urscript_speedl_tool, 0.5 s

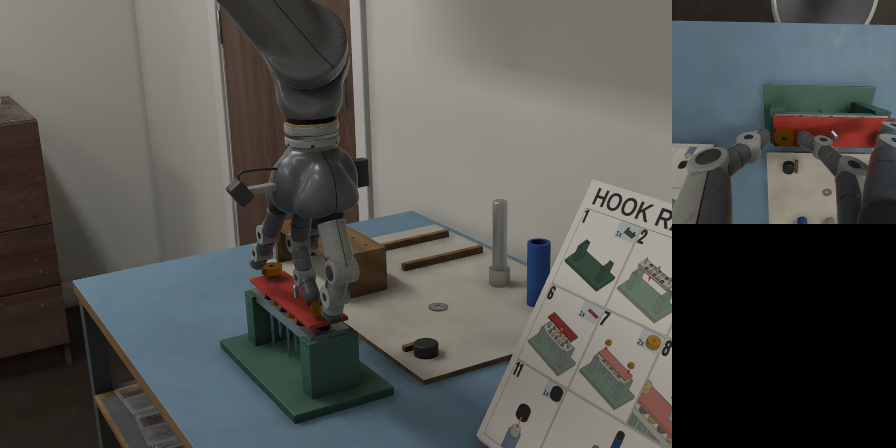R -38 411 1018, 0 100 -1, -43 1 90, 35, tips 0 -31 176, 30 123 159, 0 28 178, -30 123 159. Base. Camera 540, -2 31 95, 100 5 0

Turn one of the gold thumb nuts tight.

speedl(in_tool([0.000, 0.000, 0.007, 0.00, 0.00, 0.00]), a=5)
rq_move(208)
set_thumb([0.000, 0.009, 0.002])
set_index([0.000, 0.000, 0.000])
set_middle([0.000, -0.007, 0.002])
set_ring([0.000, 0.000, 0.000])
set_base([0.000, 0.000, 0.000])
